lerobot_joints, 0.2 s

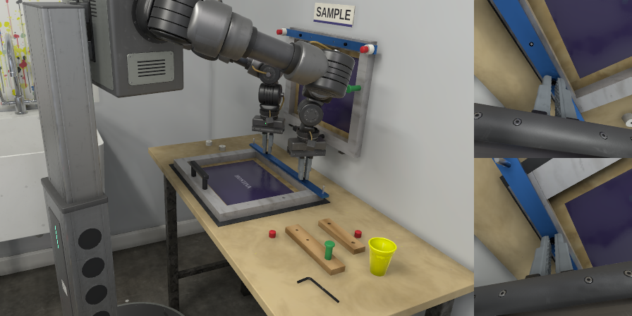R joints 69 27 -96 79 -71 -15 76, 528 -233 48, -1 0 -100, -90 43 1, 8. L joints 73 -12 -109 37 -67 1 0, 576 4 49, 0 0 -100, -62 79 0, 8. Torso joints 877. Base. Camera -388 -1095 602, 56 74 -37, 81 -59 3
{"right_j1.pos": 69.4, "right_j2.pos": 27.4, "right_j3.pos": -96.2, "right_j4.pos": 79.3, "right_j5.pos": -71.1, "right_j6.pos": -14.6, "right_j7.pos": 75.6, "right_grip.pos": 7, "left_j1.pos": 72.9, "left_j2.pos": -12.0, "left_j3.pos": -108.7, "left_j4.pos": 37.2, "left_j5.pos": -67.4, "left_j6.pos": 1.4, "left_j7.pos": 0.2, "left_grip.pos": 7, "t1.pos": 876.7, "forward.pos": 0.0, "left.pos": 0.0, "turn_left.pos": 0.0}

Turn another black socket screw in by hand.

{"right_j1.pos": 67.9, "right_j2.pos": 27.6, "right_j3.pos": -93.5, "right_j4.pos": 78.8, "right_j5.pos": -72.5, "right_j6.pos": -16.3, "right_j7.pos": 101.6, "right_grip.pos": 0, "left_j1.pos": 74.9, "left_j2.pos": -12.5, "left_j3.pos": -116.4, "left_j4.pos": 40.3, "left_j5.pos": -63.6, "left_j6.pos": 6.7, "left_j7.pos": -21.4, "left_grip.pos": 0, "t1.pos": 878.0, "forward.pos": -0.1, "left.pos": 0.0, "turn_left.pos": 0.0}
